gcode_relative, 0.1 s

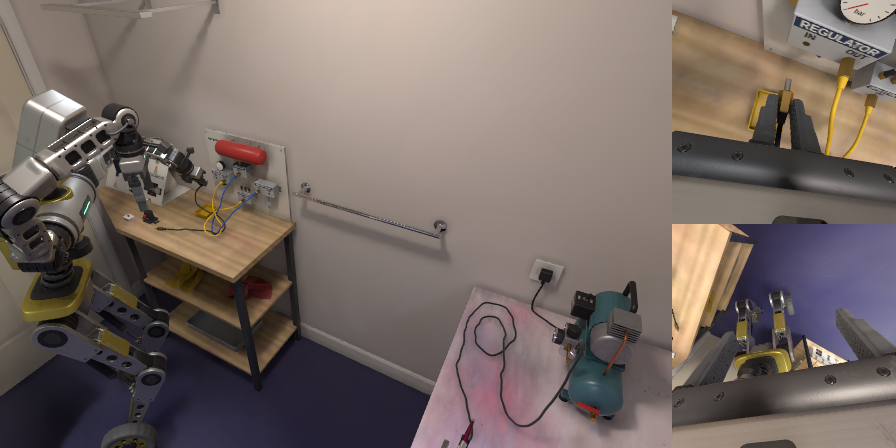R 342 -214 1258, 0 0 -100, 0 -100 0, 110. L 431 425 942, 35 44 -83, 78 -63 -1, 16. Base. Camera 580 -1217 1784, 22 79 -57, 96 -28 -1

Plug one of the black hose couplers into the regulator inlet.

T2 G91 G1 X6.5 Y5.2 Z-1.2 A-0.2 B-0.4 C-0.7 S0.0
